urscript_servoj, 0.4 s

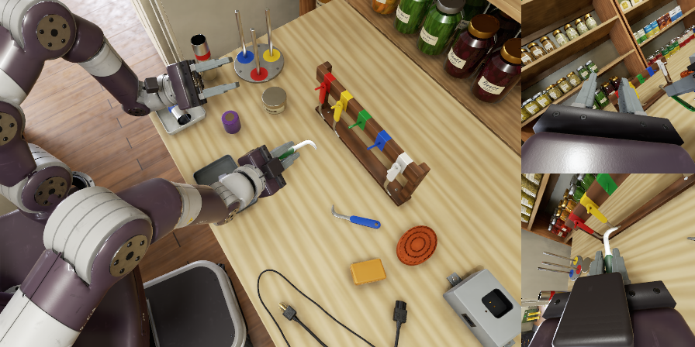R joints -35 22 46 88 11 -41 33, 541 113 143, 82 41 -41, 13 -82 -56, 17. L joints 35 12 49 111 -54 -99 143, 477 265 277, 91 -33 23, -10 -73 -67, 40. Torso joints 715. Camera 398 -247 831, 8 44 -89, 92 -38 -10
servoj([-0.6102, 0.3762, 0.7967, 1.5300, 0.1974, -0.7203, 0.5717]) # right
rq_move(209) # right
servoj([0.6132, 0.2054, 0.8600, 1.9384, -0.9402, -1.7251, 2.4917]) # left
rq_move(146) # left
set_torso([0.715])

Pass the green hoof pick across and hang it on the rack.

servoj([-0.3540, 0.4038, 0.8261, 1.5292, -0.5287, -0.8979, 1.4070]) # right
rq_move(255) # right
servoj([0.4980, 0.4225, 0.8647, 1.6938, -1.2476, -1.6730, 2.3699]) # left
